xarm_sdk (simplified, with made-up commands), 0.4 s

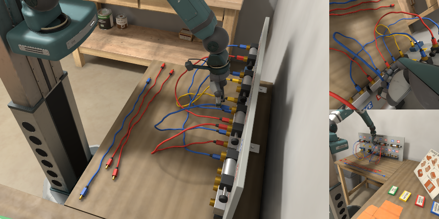R 665 -47 203, 29 -60 -75, 1 78 -62, 0, tips 17 38 106, 19 54 108, 7 46 62. Base. Camera 694 -741 874, -21 67 -71, 95 30 0
arm.set_servo_cartesian([665.3, -46.9, 202.7, -140.3, 13.7, -169.6])
arm.set_gripper_position(0)
arm.move_thumb(16.7, 37.9, 106.0)
arm.move_index(18.9, 53.8, 107.7)
arm.move_middle(6.5, 45.6, 61.9)
base.move(0.0, 0.0, 0.0)

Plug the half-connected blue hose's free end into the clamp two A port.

arm.set_servo_cartesian([684.9, -48.4, 204.9, -140.2, 13.9, -169.6])
arm.move_thumb(21.3, 61.6, 88.9)
arm.move_index(24.6, 31.8, 90.6)
arm.move_middle(6.5, 45.6, 62.0)
